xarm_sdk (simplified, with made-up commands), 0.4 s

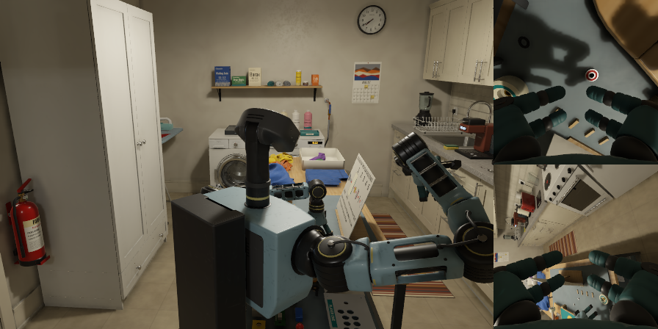R 541 -228 392, 79 0 -61, -57 -36 -74, 30, tips 19 -23 109, 19 23 109, -19 23 109, -19 -23 109. L 534 200 49, 1 0 -100, 10 100 0, 24, tips 19 20 110, 19 -20 109, -19 -20 109, -19 20 109. Base. Camera -523 -665 738, 61 75 -26, 77 -63 -1
right.set_servo_cartesian([540.9, -227.9, 391.7, -129.6, -16.7, -76.5])
right.set_gripper_position(228)
right.move_thumb(18.6, -22.9, 108.8)
right.move_index(18.6, 23.3, 109.1)
right.move_middle(-18.6, 23.2, 109.2)
right.move_ring(-18.6, -23.0, 108.9)
left.set_servo_cartesian([534.1, 199.9, 48.9, -179.9, 0.8, 174.4])
left.set_gripper_position(180)
left.move_thumb(18.6, 20.0, 109.6)
left.move_index(18.6, -19.9, 108.7)
left.move_middle(-18.6, -19.9, 109.1)
left.move_ring(-18.6, 20.2, 109.2)
base.move(0.0, 0.0, 0.0)

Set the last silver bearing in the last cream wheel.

right.set_servo_cartesian([540.9, -228.1, 391.6, -129.6, -16.7, -76.5])
right.set_gripper_position(231)
right.move_thumb(18.6, -22.8, 108.4)
right.move_index(18.6, 23.2, 109.2)
right.move_middle(-18.6, 23.5, 109.8)
right.move_ring(-18.6, -23.3, 109.0)
left.set_servo_cartesian([532.1, 221.6, 46.0, -180.0, 0.4, 165.1])
left.set_gripper_position(181)
left.move_thumb(18.6, 20.6, 109.4)
left.move_index(18.6, -20.0, 108.6)
left.move_middle(-18.6, -19.9, 109.4)
left.move_ring(-18.6, 20.0, 109.7)
base.move(0.0, 0.1, 0.0)
